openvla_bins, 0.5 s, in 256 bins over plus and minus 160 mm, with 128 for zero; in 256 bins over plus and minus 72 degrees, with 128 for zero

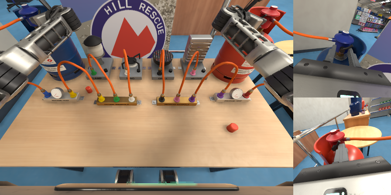R 465 -310 491, 93 -18 32, 34 77 -55, 0. L -456 -334 509, -87 -28 40, 47 -71 52, 37. Base. Head 0 54. Camera 1263, 0 -58 -81

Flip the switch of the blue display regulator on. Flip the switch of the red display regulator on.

127 114 125 128 128 128 0 123 128 114 128 128 128 86 128 128 128 128 128
